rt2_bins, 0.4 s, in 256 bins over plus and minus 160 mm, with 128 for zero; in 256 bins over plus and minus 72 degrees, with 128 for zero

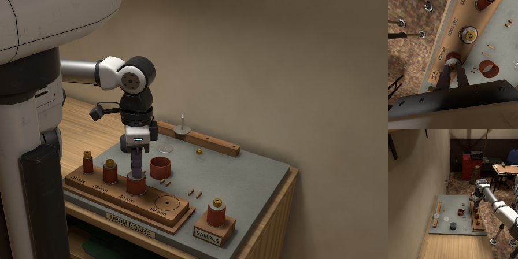R 533 -17 916, 1 0 -100, 79 62 0, 16. Base. Camera -163 -486 1455, 80 38 -46, 46 -89 7

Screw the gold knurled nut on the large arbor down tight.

0 128 128 128 128 128 164 195 128 128 128
